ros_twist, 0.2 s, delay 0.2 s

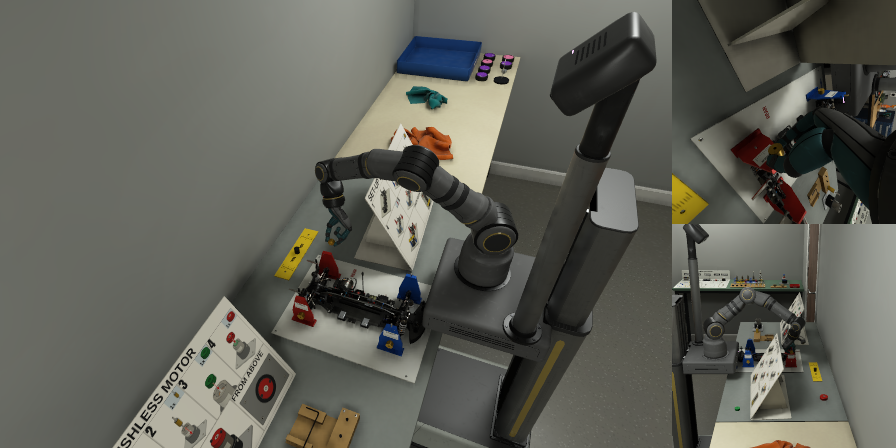R 493 36 124, 35 47 -81, -92 0 -39, 7, tips 14 25 104, 13 51 105, 6 38 52. Base. Camera 68 870 1066, 32 -66 -68, -92 -39 -6

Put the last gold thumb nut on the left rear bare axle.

twist: {linear: {x: 0.000, y: 0.024, z: -0.085}, angular: {x: -0.03, y: -0.43, z: 0.00}}
gripper: {position: 0.000}
thumb: {thumb_x: 0.000, thumb_y: 0.000, thumb_z: 0.000}
index: {index_x: 0.000, index_y: 0.000, index_z: 0.000}
middle: {middle_x: 0.000, middle_y: 0.000, middle_z: 0.000}
cmd_vel: {linear: {x: 0.000, y: 0.000}, angular: {z: 0.00}}
